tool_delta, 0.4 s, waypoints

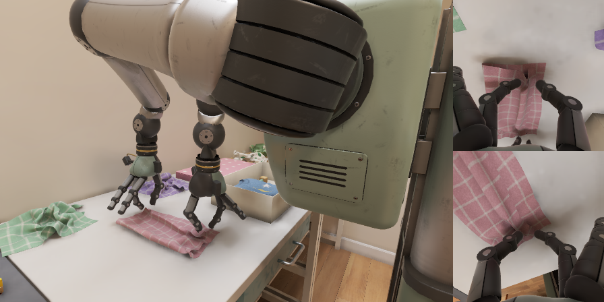R -38 312 599, 0 100 4, 85 -2 52, 18, tips 0 -18 145, 23 103 129, 0 17 146, -23 101 131. L -224 311 716, 0 100 -3, 54 2 84, 24, tips 0 22 145, 23 -102 129, 0 -20 147, -23 -103 129. Base. Camera 352, 1 19 98, 100 -5 0

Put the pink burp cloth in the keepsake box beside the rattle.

R503499498500499504517t500491500i500500500m500509500r500502498 L498497498500499495512t500506500i500500500m500494500r500500500 B500500500
